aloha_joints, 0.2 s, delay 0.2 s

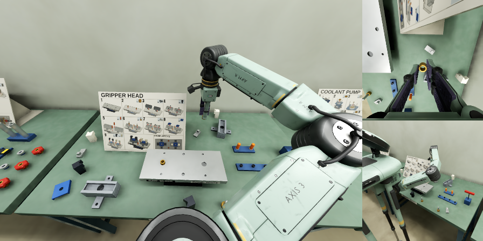R joints 65 110 -75 99 -68 101 -52, 696 -98 186, 1 0 -100, 100 0 1, 18. Torso joints 619. Base. Head 1 41. Camera 240 2 537, 76 2 -65, 2 -100 0
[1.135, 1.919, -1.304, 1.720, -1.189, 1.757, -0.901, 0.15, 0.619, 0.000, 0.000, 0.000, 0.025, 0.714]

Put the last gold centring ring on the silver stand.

[1.357, 1.871, -1.219, 2.075, -1.131, 1.714, -0.765, 0.00, 0.619, 0.000, 0.000, 0.000, 0.026, 0.714]
